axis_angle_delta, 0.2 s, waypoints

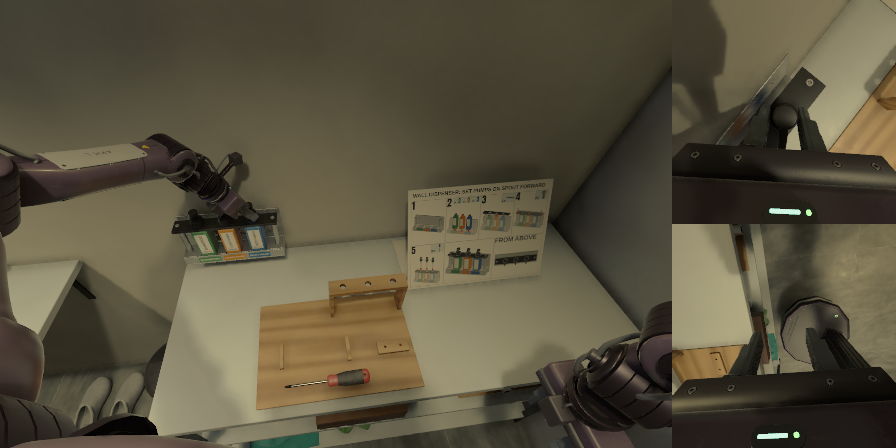R 326 -277 230, 2 -4 -100, -92 -38 0, 50. L 630 409 224, 40 -26 -88, -54 -84 0, 31. Base. Head 16 47. Camera 133 23 809, 65 19 -73, 28 -96 0

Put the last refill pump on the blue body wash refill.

right position: 0.0 0.0 0.0
left position: 0.0 0.0 0.0; rotation: -0.01 0.02 -1.00 4.0; gripper: 4.6
base: 0.0 0.0 0.0
